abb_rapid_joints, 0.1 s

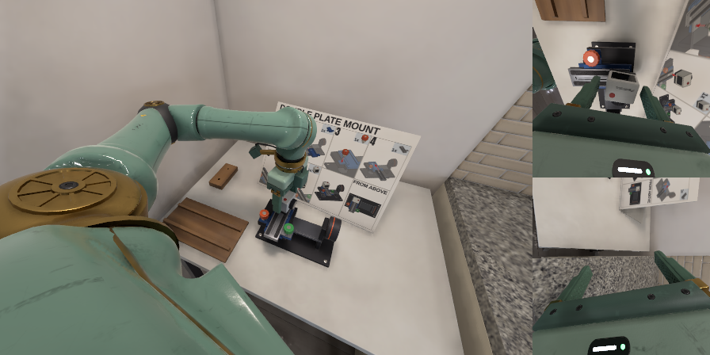R joints 49 71 -38 122 -106 65 -111, 470 -230 228, 42 61 -67, 53 43 73, 110. L joints 74 62 -73 123 119 -115 18, 392 271 131, 0 0 -100, 98 18 0, 71. Torso joints 352. Base. Head 46 44. Camera 118 59 542, 50 52 -70, 72 -69 0
T_ROB_R: MoveAbsJ [48.9,70.9,-38.1,122.0,-105.7,64.8,-110.7], vmax, fine, tool0;
T_ROB_R: g_MoveTo 110.0;
T_ROB_L: MoveAbsJ [74.3,62.0,-72.6,123.3,118.5,-114.9,17.7], vmax, fine, tool0;
T_ROB_L: g_MoveTo 71.3;
Set_torso [351.6];
Set_base [0.0,0.0,0.0];
Set_head [46.3,44.1];

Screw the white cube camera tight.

T_ROB_L: MoveAbsJ [74.6,62.1,-72.9,123.2,118.6,-114.8,19.8], vmax, fine, tool0;
T_ROB_L: g_MoveTo 35.3;
Set_base [0.0,0.1,0.0];
